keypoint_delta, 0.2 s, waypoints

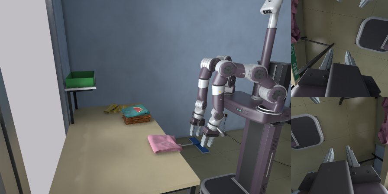R 354 639 1137, -16 98 -13, -95 -19 -24, 40. L 390 637 998, -21 98 3, 95 19 26, 40. Base. Camera 639, 0 30 95, 100 0 0

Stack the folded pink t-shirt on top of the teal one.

R502504510483502487463479480 L505506497477503502458478498 B500500500
